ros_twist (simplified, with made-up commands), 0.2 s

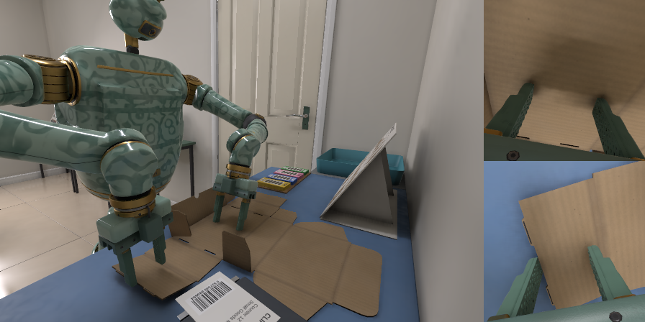R 489 -256 32, -1 8 -100, -4 100 8, 52. L 488 -11 17, 2 -33 -94, 100 4 0, 66. Base. Camera 841 -466 328, -55 80 -24, 82 57 2

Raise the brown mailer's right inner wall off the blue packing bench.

right_twist: {linear: {x: -0.001, y: 0.041, z: 0.068}, angular: {x: 0.00, y: 0.00, z: 0.00}}
right_gripper: {position: 0.050}
left_twist: {linear: {x: 0.000, y: 0.000, z: 0.000}, angular: {x: 0.00, y: 0.00, z: 0.00}}
left_gripper: {position: 0.066}
cmd_vel: {linear: {x: 0.000, y: 0.000}, angular: {z: 0.00}}
